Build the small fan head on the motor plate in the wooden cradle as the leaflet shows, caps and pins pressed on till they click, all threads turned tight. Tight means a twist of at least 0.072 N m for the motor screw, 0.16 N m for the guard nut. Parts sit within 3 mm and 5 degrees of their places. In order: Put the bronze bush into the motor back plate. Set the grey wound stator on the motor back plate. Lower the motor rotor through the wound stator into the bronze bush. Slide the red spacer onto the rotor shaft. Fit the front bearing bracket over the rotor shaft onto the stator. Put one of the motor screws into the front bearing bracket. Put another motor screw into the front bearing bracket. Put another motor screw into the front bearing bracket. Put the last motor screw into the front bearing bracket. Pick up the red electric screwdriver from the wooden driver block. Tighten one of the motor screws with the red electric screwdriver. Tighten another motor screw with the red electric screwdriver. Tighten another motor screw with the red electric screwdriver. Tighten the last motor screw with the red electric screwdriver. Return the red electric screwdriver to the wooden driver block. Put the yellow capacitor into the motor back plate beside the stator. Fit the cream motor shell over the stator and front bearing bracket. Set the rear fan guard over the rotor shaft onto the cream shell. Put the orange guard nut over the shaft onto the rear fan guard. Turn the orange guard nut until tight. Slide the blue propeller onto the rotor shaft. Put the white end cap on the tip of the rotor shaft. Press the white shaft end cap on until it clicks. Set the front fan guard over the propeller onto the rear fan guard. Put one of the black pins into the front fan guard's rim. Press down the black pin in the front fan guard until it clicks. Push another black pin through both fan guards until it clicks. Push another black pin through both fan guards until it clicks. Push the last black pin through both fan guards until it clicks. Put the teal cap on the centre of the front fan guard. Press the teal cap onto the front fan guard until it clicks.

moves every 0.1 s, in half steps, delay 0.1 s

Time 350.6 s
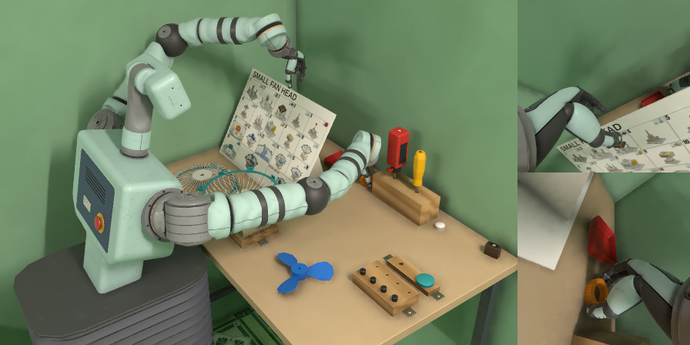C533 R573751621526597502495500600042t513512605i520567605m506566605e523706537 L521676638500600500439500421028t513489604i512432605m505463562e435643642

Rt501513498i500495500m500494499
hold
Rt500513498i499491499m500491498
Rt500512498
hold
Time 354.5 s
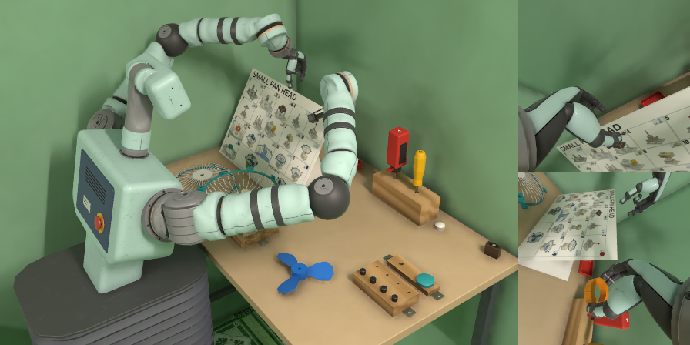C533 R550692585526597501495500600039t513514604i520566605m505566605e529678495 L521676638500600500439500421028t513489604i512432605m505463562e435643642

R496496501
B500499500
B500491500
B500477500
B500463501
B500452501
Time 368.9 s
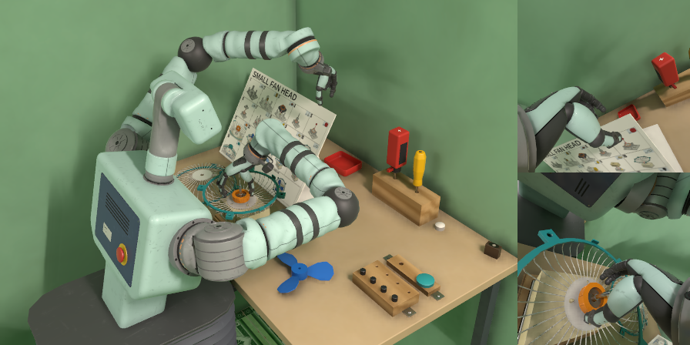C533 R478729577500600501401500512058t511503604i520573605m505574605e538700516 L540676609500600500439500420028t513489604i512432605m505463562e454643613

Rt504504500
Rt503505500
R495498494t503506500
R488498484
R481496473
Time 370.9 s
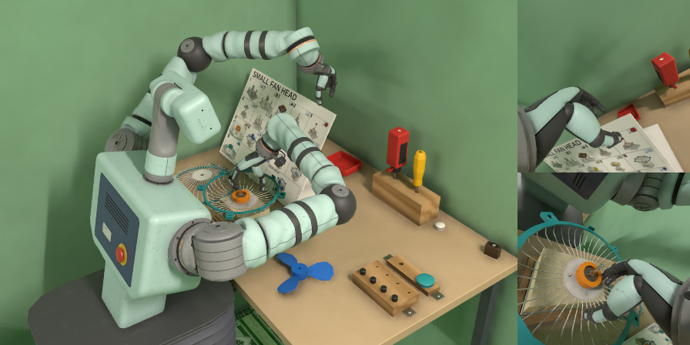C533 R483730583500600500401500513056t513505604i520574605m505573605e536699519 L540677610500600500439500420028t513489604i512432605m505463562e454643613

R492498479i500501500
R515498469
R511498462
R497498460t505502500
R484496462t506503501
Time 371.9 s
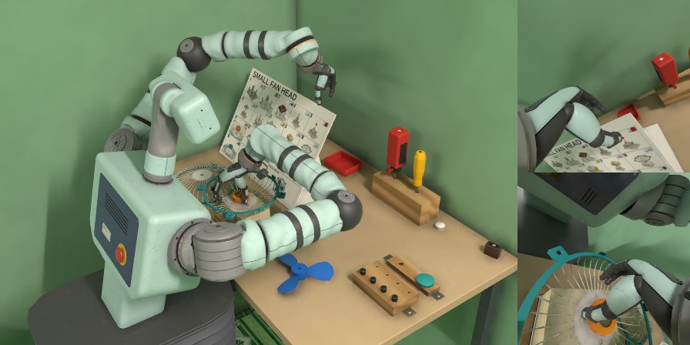C533 R477730570501600501401501513055t516506605i520573606m505574605e541700511 L539676610501600500439500420028t513489604i512432605m505463562e454643613

R505498512t497498500
R485496535m500499500
R489496551
R503498555t499499500m499497500
R514498550m499496500
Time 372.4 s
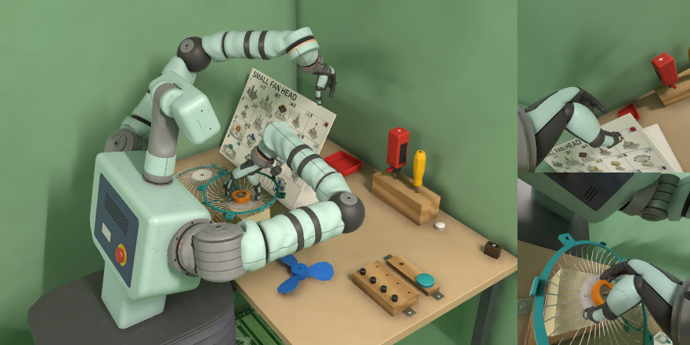C533 R483729576500600500401500512057t513506605i520574606m506576605e539699515 L539676609500600500439500420028t513489604i512432605m505463562e454643613

R523498534
R520498518i500496500m500499500
R463496506i500495500m500501500
R409496496i500496500m500501500
R437496488i500499500
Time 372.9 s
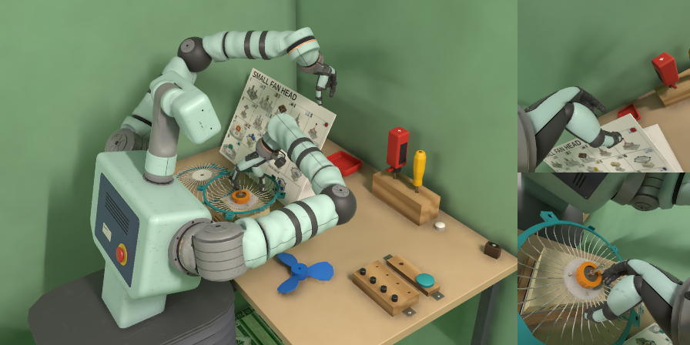C533 R483730584500600500401500512055t513505605i520573605m505573605e536699519 L540677610500600500439500420028t513489604i512432605m505463562e454643613

R492498479i500501500
R516498467t502501500
R512498460t504501500
R497496460t506502500
R484496464t506503500
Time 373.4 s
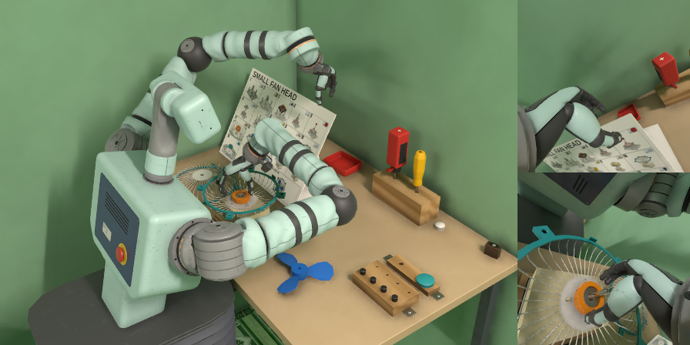C533 R478730578500600501401500512058t509503604i520573605m505574605e538700517 L540677610500600500439500420028t513489604i512432605m505463562e454643613

R471496473t505505500
R477498479t504506501
R534498477t501506501
R585498473t500505500
R558496488t498500500
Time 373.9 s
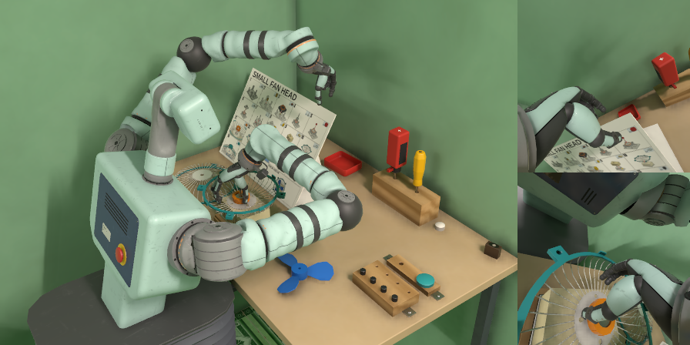C533 R477730570501600501401500513055t516506605i520573605m505574605e541700511 L539676610501600500439500420028t513489604i512432605m505463562e454643613

R506496508t497498500
R486498511
R490498505m500498500
hold
Rm500499500
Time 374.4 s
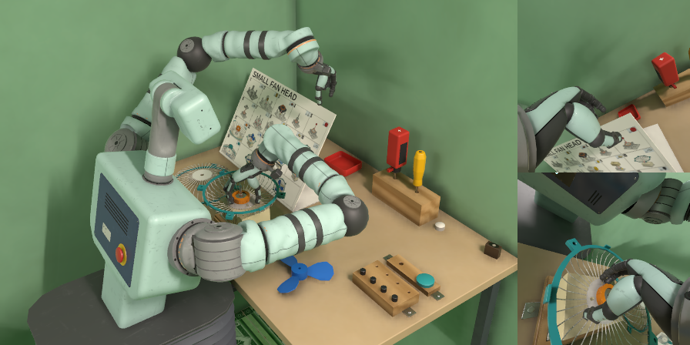C533 R483730570500600500401500512056t513505605i520573605m506574605e542700509 L540676610500600500439500420028t513489604i512432605m505463562e454643613

hold
hold
R498498522
R497498545
R503498553
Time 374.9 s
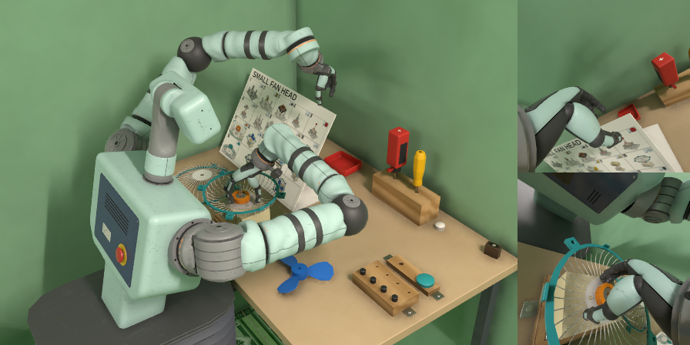C533 R483730572500600500401500512057t513505605i520573605m506576605e541700510 L540676609500600500439500420028t513489604i512432605m505463562e454643613

R514498552m498496500
R525496536m499498500
R520496518i499495500
R463496506i499494500m501501500
R409496496
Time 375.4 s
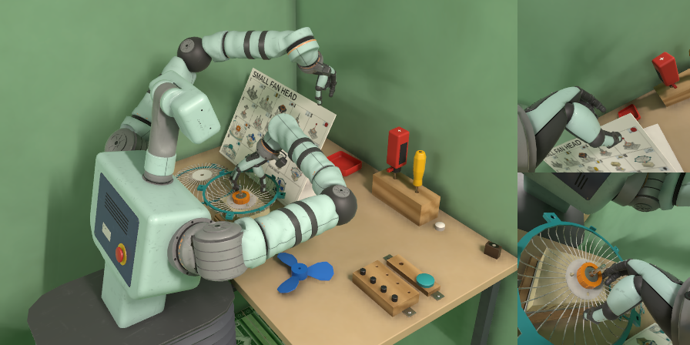C533 R486730584500600500401500513056t513505605i520575605m505573605e536699519 L540677610500600500439500420028t513489604i512432605m505463562e454643613

R437496488i500499500
R492498479i500501500
R515498469
R511498462t503502500
R497496460t505502500
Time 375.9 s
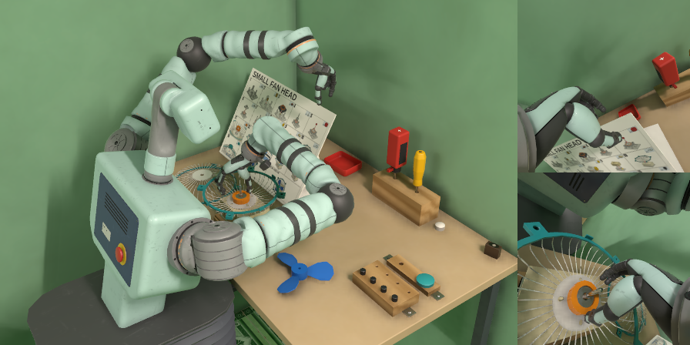C533 R478730579500600500401500512057t509503604i520573605m506574605e538699517 L540677610500600500439500420028t513489604i512432605m505463562e454643613

R484496462t506503500
R471498471t505505500
R472498481t504506500
R507498490t502507500
R542498498
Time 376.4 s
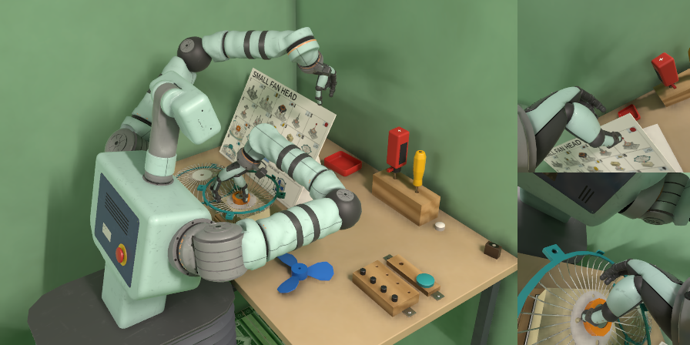C533 R473729571501600501401500513058t515503604i520573605m506574605e539700515 L540676609500600500439500420028t513489604i512432605m505463562e454643613

R539498518t498501500
R517496534t497498500
R503496526
hold
R498498499
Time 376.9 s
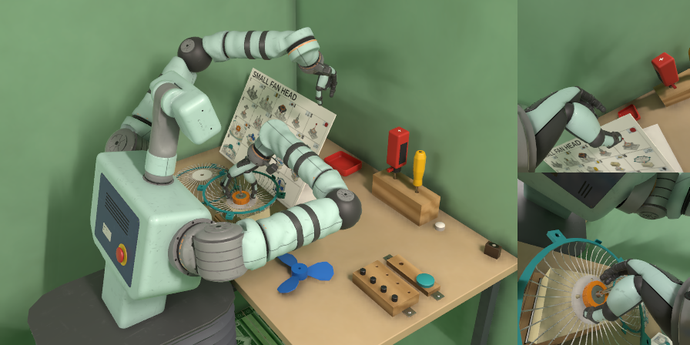C533 R480730576500600500401500512055t513506604i520573605m506574605e539699515 L540676610500600500439500420028t513489604i512432605m505463562e454643613

hold
hold
hold
hold
R498498499
R500500500t500504500i500497500m500497500
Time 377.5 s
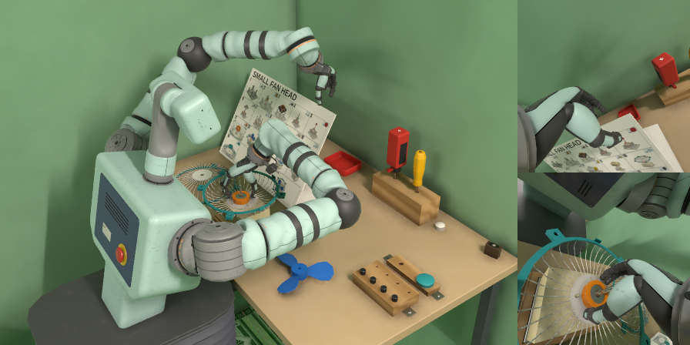C533 R480730576500600500401500513055t513506604i520573605m506574605e539700515 L540676610500600500439500420028t513489604i512432605m505463562e454643613

R501500498t500510500i500491500m500492500
Rt500512500i500488500m500488500
Rt500504500i500499500m500499500
Rt500509499i500497500m499497499
Rt501519497i499492499m499493498
Rt502524495i499488498m499489497
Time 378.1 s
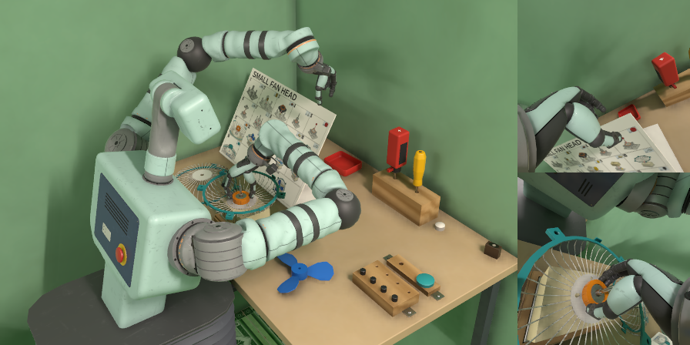C533 R481730576500600500401500513039t513515604i520566605m505567605e539700515 L540676609500600500439500420028t513489604i512432605m505463562e454643613

Rt502522495
Rt502524494i499486498m500487497
hold
hold
Rt502525493
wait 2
R498498499500514500500
R498498499500526500500
R499498498500528500500
R499498498500530500500
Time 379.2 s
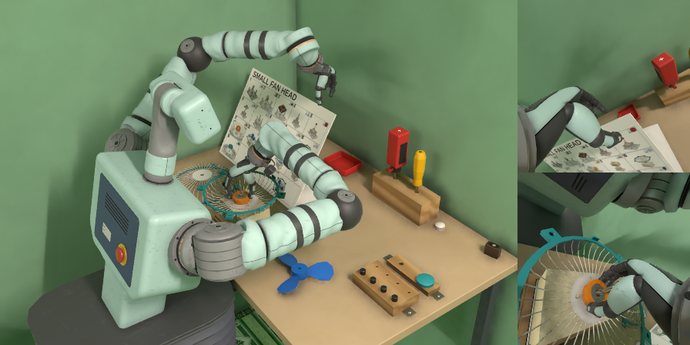C533 R481730576500600500403500525038t512515604i520565606m506566605e540699512 L540676609500600500439500420028t513489604i512432605m505463562e454643613

R498498499500530500500
R498498499500530500500
R498496499500530500500
R498496499500528500500t506525493
R500498500500522500500
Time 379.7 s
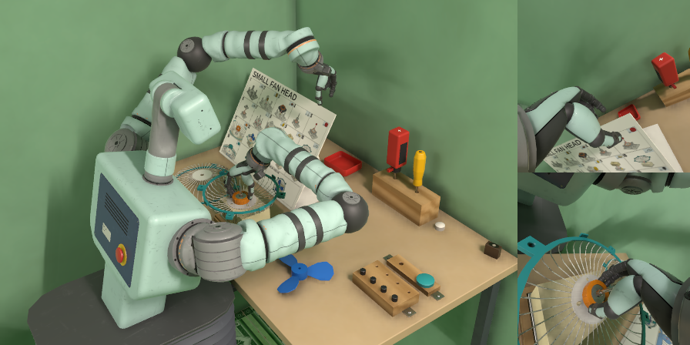C533 R480730576500600500414500550038t509515604i520564606m506566605e543697508 L540676609500600500439500420028t513489604i512432605m505463562e454643613

R498498499500514500500
R498496499500512500500t509524494m499489497
R498498499500498500500
hold
hold
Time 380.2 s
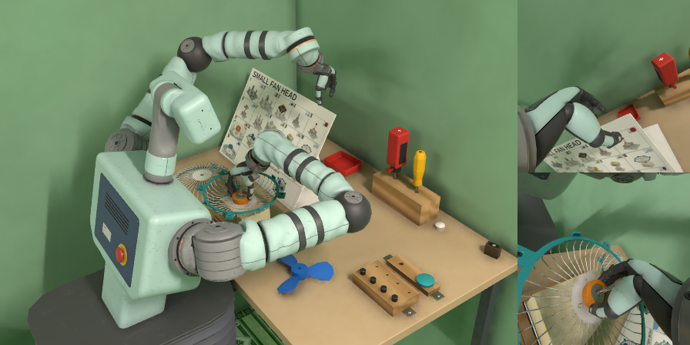C533 R481730577500600500417500556037t510515604i521564606m505565605e543697508 L540676609500600500439500420028t513489604i512432605m505463562e454643613

hold
Rt509524494m501491498
R497498497500502500500t509523494
R497498497500508500500t510522494i497488497m500492498
R497496497500514500500i497489498
R497496497500516500500t510522495m500492498
R497498497500516500500
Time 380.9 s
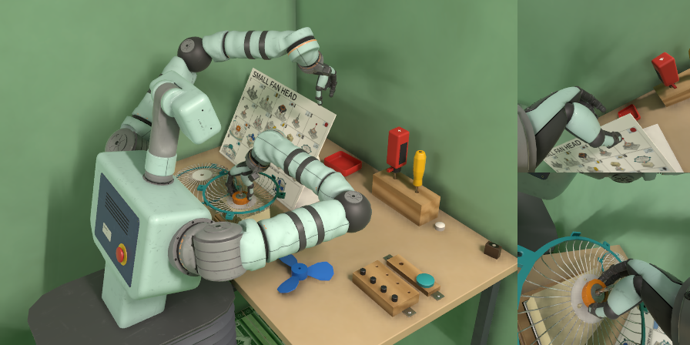C533 R481730577500600500420500560037t511515604i520564605m505565605e543696507 L540677610500600500439500420028t513489604i512432605m505463562e454643613

Rt510524494i498487498m500491498
hold
hold
R496496499500510500500
R496496499500516500500t511523494
